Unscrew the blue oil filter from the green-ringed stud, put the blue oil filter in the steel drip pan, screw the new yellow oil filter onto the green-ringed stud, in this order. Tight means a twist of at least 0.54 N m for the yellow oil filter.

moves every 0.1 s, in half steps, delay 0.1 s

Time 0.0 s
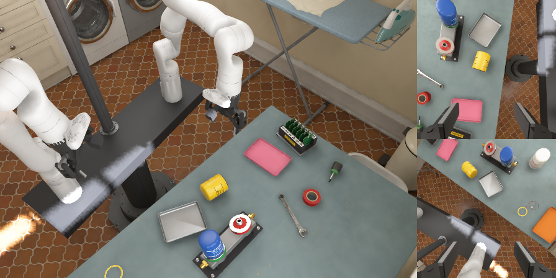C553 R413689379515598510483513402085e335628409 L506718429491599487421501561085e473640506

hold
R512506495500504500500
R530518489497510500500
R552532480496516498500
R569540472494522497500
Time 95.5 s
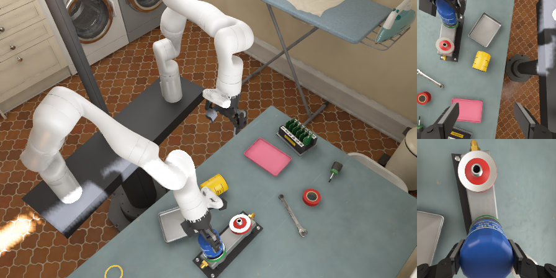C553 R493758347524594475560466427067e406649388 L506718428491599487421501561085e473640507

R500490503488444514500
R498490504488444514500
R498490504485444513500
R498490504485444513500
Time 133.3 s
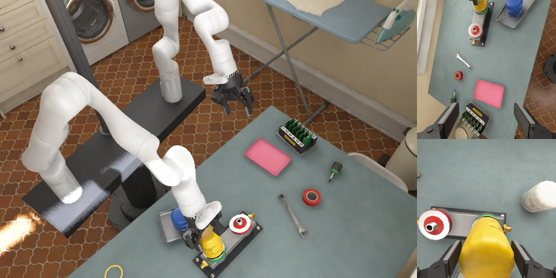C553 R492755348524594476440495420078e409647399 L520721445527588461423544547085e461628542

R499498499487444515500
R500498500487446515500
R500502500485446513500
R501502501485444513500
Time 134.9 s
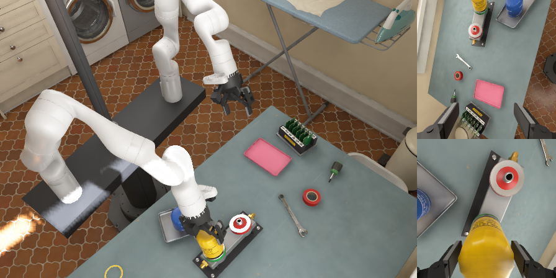C553 R492755348524594475589468468078e403648384 L520721445527588461423544547085e461628542

R501502499488448514500
R500502500487446515500
R499500501487444515500e492510467
R499500499484440515500e486518446
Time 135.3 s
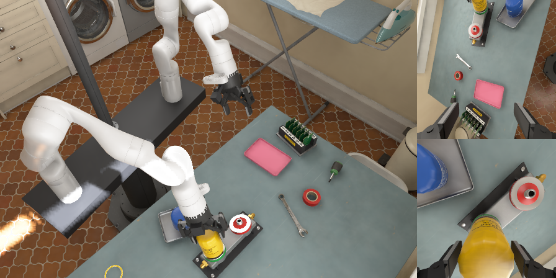C553 R492755348524594476597478511078e402649380 L520721445527588461423544547085e461628542

R499502499482434516500e485526433
R501500501484432518500e488534430
R501498499484436518500e490538433
R501500499484438518500e493542436
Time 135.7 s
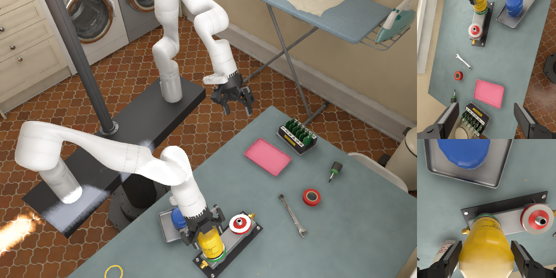C553 R492754348524594476580495560078e398654366 L520721445527588461423544547085e461628542

R500504500485438516500e497546440
R500502500485442516500e497548443
R500502500484444515500e503552446
R501502501487448512500e503548456
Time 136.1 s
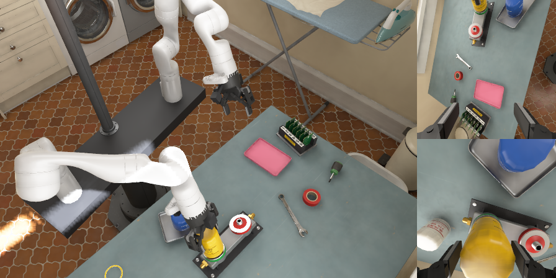C553 R492754348524594476543512589078e397664352 L520721445527588461423544547085e461628542

R500504500494470508500e503528476
Re505510493
hold
R499502501500502500460
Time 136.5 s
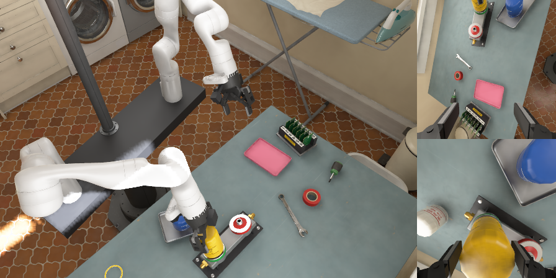C553 R492755348524594476525518595078e397670346 L520721445527588461423544547085e461628542

R500502500499500501460
R500500500500500500460
hold
R500500500500500500460
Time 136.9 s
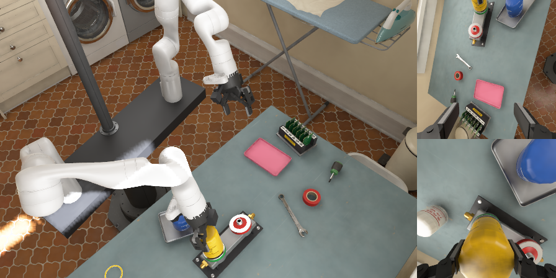C553 R492755348524594476525518595067e398670347 L520721445527588461423544547085e461628542

R500500500500500500490
R500500500500500500490
R500500500500500500490
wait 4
R500500500506526495500e498476521
R500500500512550486500e498454542
R499500501513558485500e499448552
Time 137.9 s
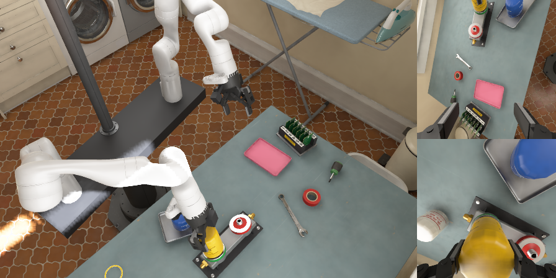C553 R492755348524594476538513591067e397668348 L520721445527588461423544547085e461628542

R499500501515560487500e502450558
R499500501516562485500e506452563
R499500501515562484500e507456564
R499500501515564484500e510462567
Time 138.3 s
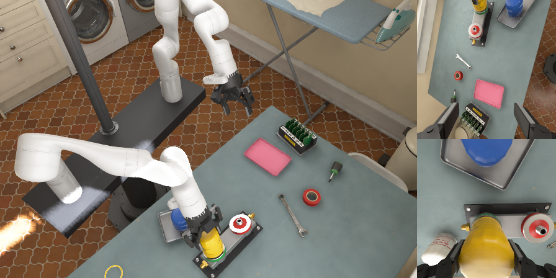C553 R492755348524594476577497564067e398657361 L520721445527588461423544547085e461628542

R499500501516568482500e514466571
R499500501518570484500e518470573
R499500501519572482500e521476573
R499500501518574481500e522482572
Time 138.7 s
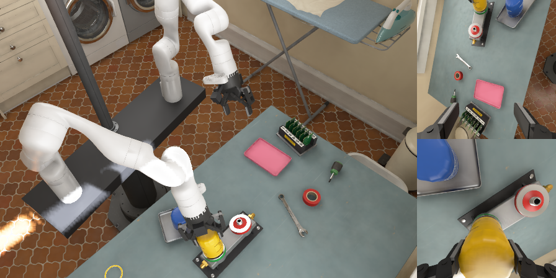C553 R492755348524594476597479514067e400650376 L520721445527588461423544547085e461628542

R500500500515568484500e522488566
R500500500513560485500e518494549
R501498501515556487500
R500498500513554488500
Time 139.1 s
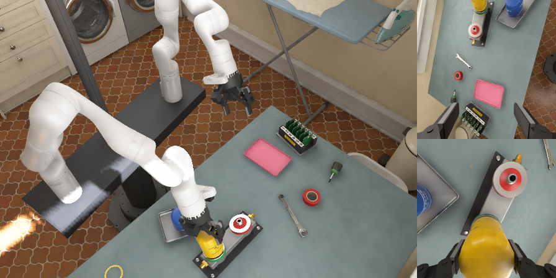C553 R492755348525594476587468462067e404647389 L520721445527588461423544547085e461628542

R501498501513554488500
R501498501515554487500
R501498501515554487500
R500498500515554487500
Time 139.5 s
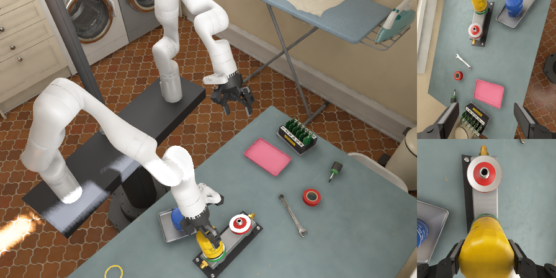C553 R492755348524594476559466427067e406647393 L520721445527588461423544547085e461628542

R501498501515554487500
R500498500515554487500
R501498501515556487500
R500498500515556487500
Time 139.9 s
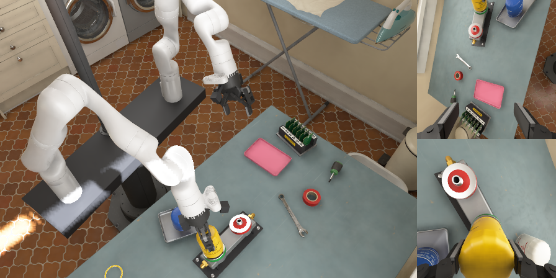C553 R492755348524594475519471406067e408647397 L520721445527588461423544547085e461628542

R500498500516554485500
R500498500515554484500
R500498500516556485500
R501498499515556487500
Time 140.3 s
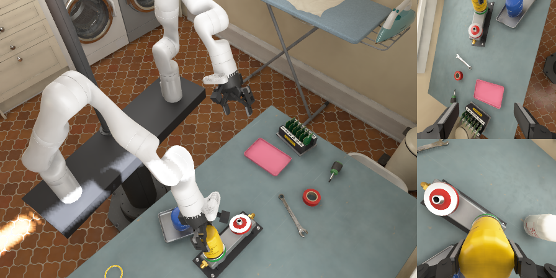C553 R492755348524594475474482405067e409647401 L520721445527588461423544547085e461628542

R501498499515554487500
R501498499513554485500
R501498499515556484500
R501498499515556484500
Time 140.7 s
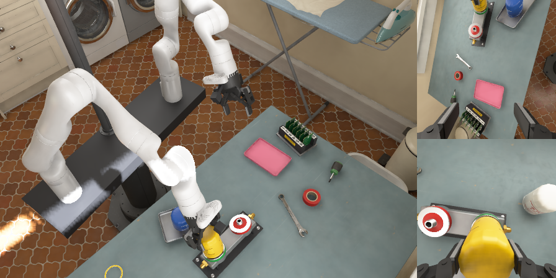C553 R492755348524594476435497424067e411648404 L520721445527588461423544547085e461628542

R501498499513556485500
R501498499513556485500e510506523
R501498499513554485500e510506523
R500498500513554485500
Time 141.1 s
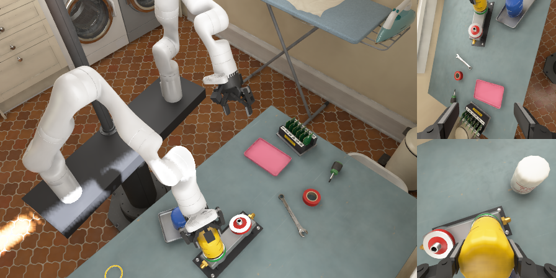C553 R492755348524594476409513460067e413649408 L520721445527588461423544547085e461628542

R500498500513556485500
R500498500513556485500
R500498500513556485500
R499498499513556485500
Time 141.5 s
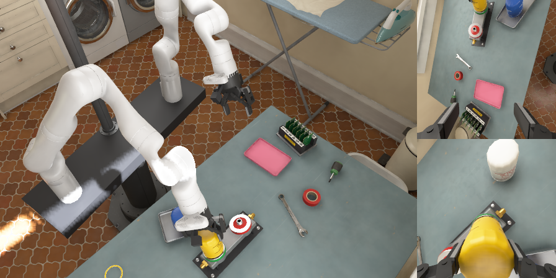C553 R492755348524594476403525504067e416650412 L520721445527588461423544547085e461628542

R499498499513554485500
R499496499513554485500
R499496499513556485500
R499496499513556485500
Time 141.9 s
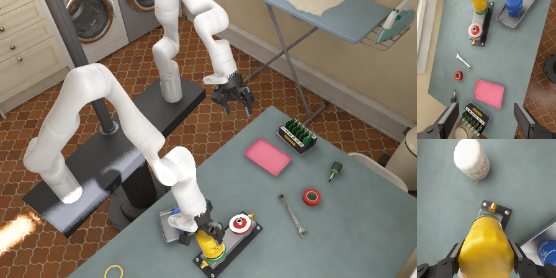C553 R492755348524594476418533546067e418652416 L520721445527588461423544547085e461628542

R499496499513554485500
R499496499513554485500
R499498499515556487500e520520531
R499498499516564485500e536538548
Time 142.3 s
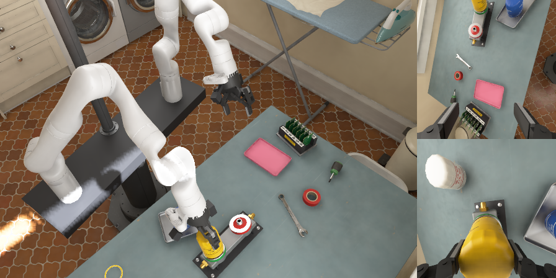C553 R492755348524594476450533580067e420654419 L520721445527588461423544547085e461628542

R497498500518570484500e546552556
R497498500518570484500e547560555 L500500500
R497498500516566485500e547564546
R497498500516562485500e545566538
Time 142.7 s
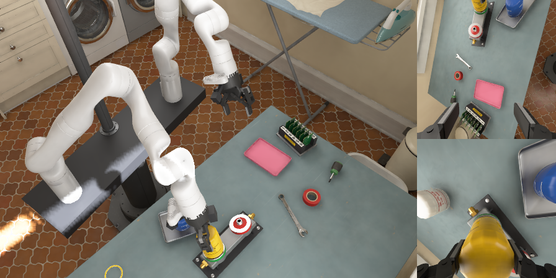C553 R492755348525594476502524597067e429664431 L520721445527588461423544547085e461628542

R497498500515560487500e542568532
R497498500515556487500e538566524
R497498500513554488500e535566517
R497498500513552488500e531562513
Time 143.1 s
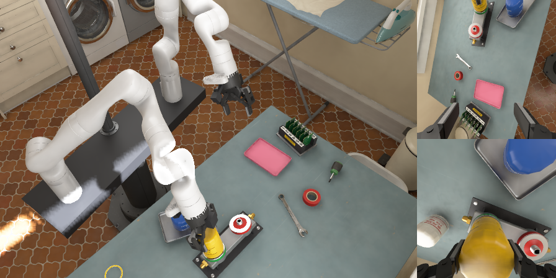C553 R492755348524594476547510588067e438679438 L520721445527588461423544547085e461628542

R499498501509534492500e520542507
hold
hold
R499498501499500501511
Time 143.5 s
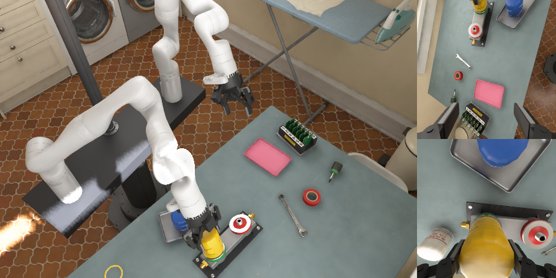C553 R492755348524594476564503577067e442688439 L520721445527588461423544547085e461628542

R500500500
hold
R500500500499496501500
R500502500494476505500e486472497
R499504501490456512500e473446492
R497500500487448515500e467436487
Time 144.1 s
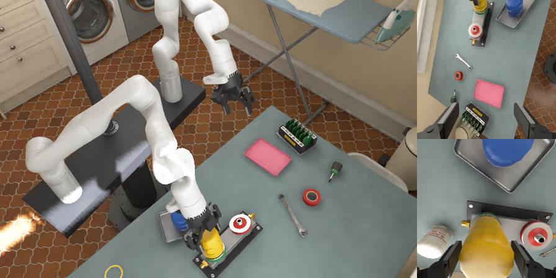C553 R492755348525594476557506582078e441685439 L520721445527588461423544547085e461628542

R500498500484444515500e464434481
R500500500484442515500e460434474
R499500501485440516500e458436468
R499498501484436518500e457438461
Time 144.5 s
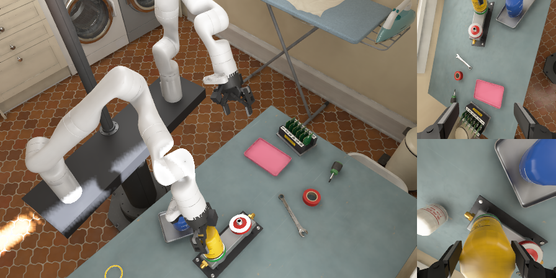C553 R492755348524594476516520597078e433671434 L520721445527588461423544547085e461628542

R500498500481432518500e454440453
R501498501481430518500e452444447
R501498501482428519500e455450441
R500498500481428518500e456458440
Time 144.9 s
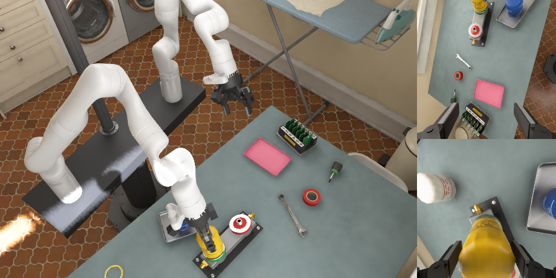C553 R492756348524594476462532587078e423657423 L520721445527588461423544547085e461628542

R500500500481430518500e460466442
R499500501482436516500e471478453
R501498501485444513500
R499500501487446515500
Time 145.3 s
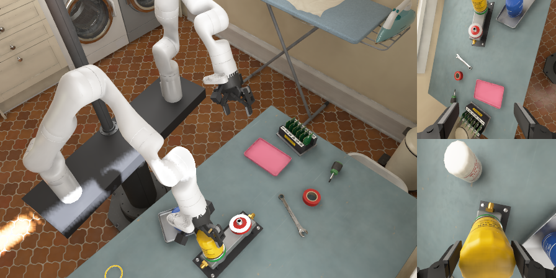C553 R492755348524594475419534548078e415650411 L520721445527588461423544547085e461628542

R500500500487446515500
R499500499487446515500
R500502500485444513500
R500502500485444513500
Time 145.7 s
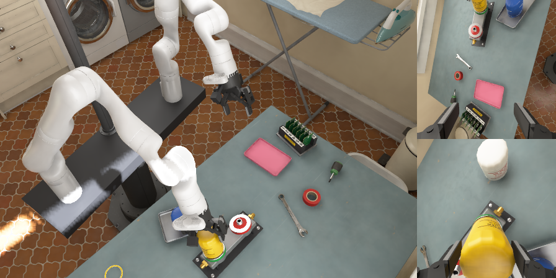C553 R492755348524594476404526506078e413649407 L520721445527588461423544547085e461628542

R499500501487446515500
R500500500487446515500
R500500500488446514500
R499498499487444512500
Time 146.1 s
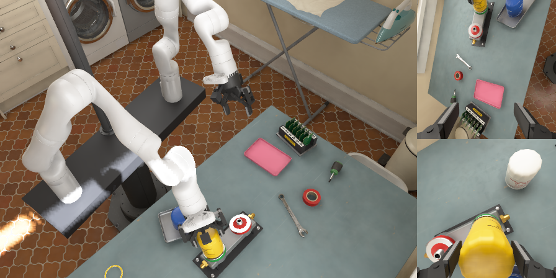C553 R492755348524594475408513462078e411648403 L520721445527588461423544547085e461628542

R500500500485444513500
R501500501487446515500
R500502500487446515500
R499500499485446513500
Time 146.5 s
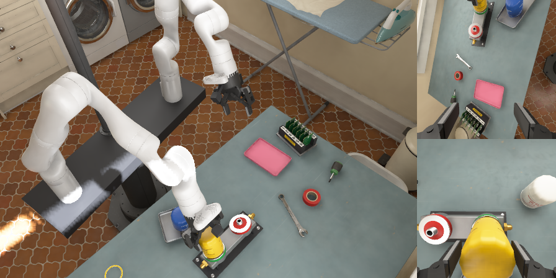C553 R492755348524594476433498426078e409647399 L520721445527588461423544547085e461628542

R500500500485444513500
R500498500487444515500
R499500499487446515500
R501500501488444514500
